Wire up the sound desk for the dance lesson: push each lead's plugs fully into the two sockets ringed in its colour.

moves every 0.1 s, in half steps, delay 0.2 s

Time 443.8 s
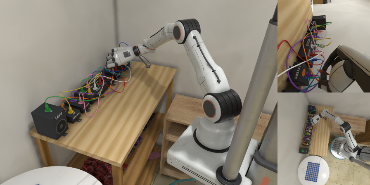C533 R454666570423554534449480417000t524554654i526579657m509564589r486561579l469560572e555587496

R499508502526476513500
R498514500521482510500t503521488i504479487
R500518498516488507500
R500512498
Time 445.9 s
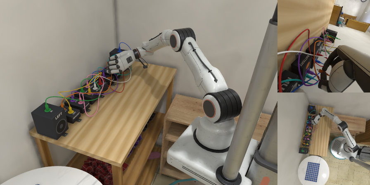C533 R452669571411536527471500404000t524554655i526579657m509564588r486562579l468560571e553596501

R501512498
R501524498
R500528498
R500526498
R501522496
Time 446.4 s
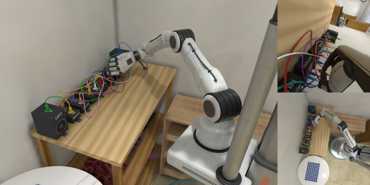C533 R452673571411536527471500404000t524554655i526579657m509564588r486562579l468560571e553597501

R501514498
R501508498502500500500
R501508498
R501508498
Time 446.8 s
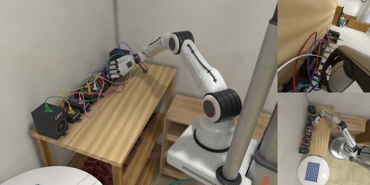C533 R452677570411536527471500404000t524554655i526579657m509564588r486562579l468560571e553600502

R501508498
R503506497t502512495i502488494m501500501r500499500l501500501
R505508497t502514494i502486493
R505506497t503516492i503484491
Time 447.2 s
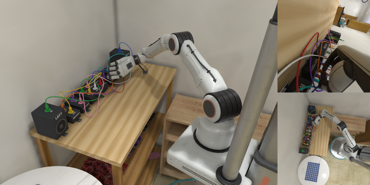C533 R452679570411536527471500404000t523554655i526579657m509564588r486562579l468560571e552600503

Rt504517491i504482490
Rt504519490i504480488
Rt505521488i505479486
Rt505525486i505476484
R504508499t506528483i506473481
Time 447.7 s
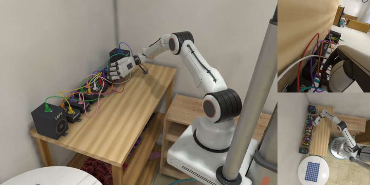C533 R453680570411536527471500404000t522554655i526579658m510564589r486561579l468560572e553600503

R506514501i506472481
R506518499t506528483
R504520499
R504524499
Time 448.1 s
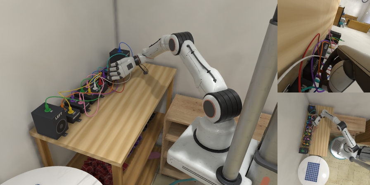C533 R453680570411536527471500404000t522555655i526580658m510564589r486561579l468560572e553601503

R504526499
R504520499
hold
hold
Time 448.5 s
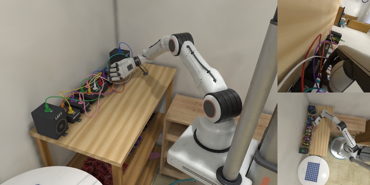C533 R453682570411536527471501404000t521555655i526580658m510564589r486561579l468560572e552602504

R501510498
R501502496
R501500496
R501498498
hold
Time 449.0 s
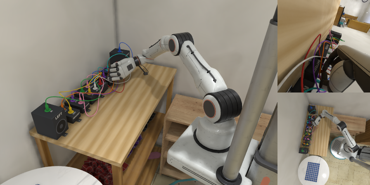C533 R453681570411536527471500404000t521555655i526579658m510564589r486561579l468560572e553602503

R501498498
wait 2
Rt506524485i505475482m500499501r500500501l501499501
R501500498t504508494i502492491m500498507r500500504l502497504
Rt502487500i498513497m499501510r500497510l501498507
R505500497t501479501i497520499m499499513r500496512l501498507
R519488494t501477501i497522501
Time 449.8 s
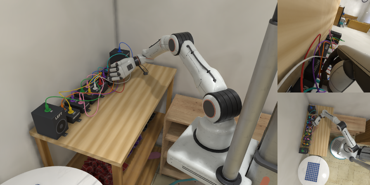C533 R453681570411536527471500404000t522555655i526579658m510563591r486561581l469558573e553601503

R531474491500502500500t500480501i498511501m500498506r500498504l500500502
R536466487498506500500t501488499r500500502l500500502
R535466484496512499500t500499500i500499500m500500502l500500502
R537466483496516499500t500505500l500500502
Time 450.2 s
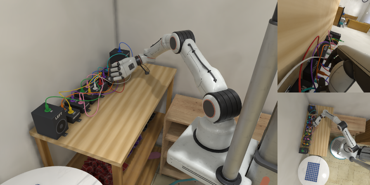C533 R456679569411536528471500404029t524531655i523601656m509562604r486557592l469556580e554598502

R541468480498518499500t499506500l501500502
R543468480497520497500t500504500
R542468478497524497500t500502500l501499502
R544466477497526497500
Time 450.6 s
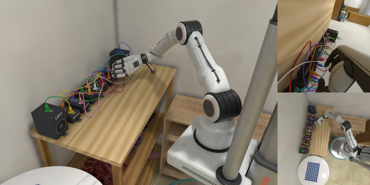C533 R465673567415537537460498409028t524531655i523600656m509562606r486557593l469556583e560584496

R546464475497526497500
R547462475499526496500
R549462472499528496500
R553460471500532498500
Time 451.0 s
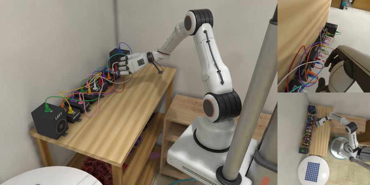C533 R475666563424540552443497418026t523533655i523600656m509562606r486557594l470555584e566569484

R553460471500532498500
R550464470499530496500
R545468473501528496500
R540472476501524498500
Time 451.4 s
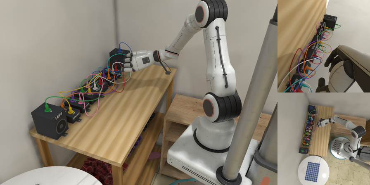C533 R487658558439541567425498433026t523533655i523600656m509562606r486557594l470555585e572557467

R533476482501520498500
R527480485500516498500
R522484487500512500500
R513490493
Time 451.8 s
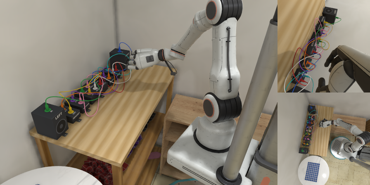C533 R496652554453542578414500448026t523533655i523600656m509562606r486557594l470555585e577550451

hold
R500500500500502498500
hold
R500498498500500500500
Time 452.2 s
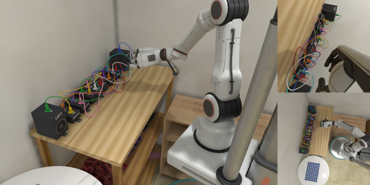C533 R500650552457542580412500453026t523533655i523600656m509562606r486557594l470555585e578548446

hold
hold
hold
hold
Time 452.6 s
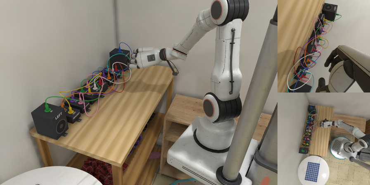C533 R500650552458542580411501454026t523533655i523600656m509562606r486557594l470555585e578548446

hold
hold
hold
hold
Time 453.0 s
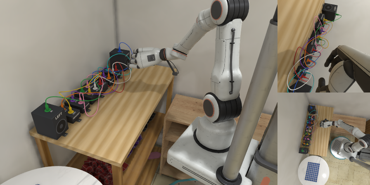C533 R500650552458542580411500454026t523533655i523600656m509562606r486557594l470555585e578548446

hold
hold
hold
hold
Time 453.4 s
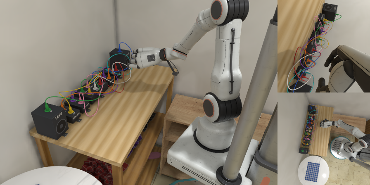C533 R500650552458542580411500454026t523533655i523600656m509562606r486557594l470555585e578548446

done
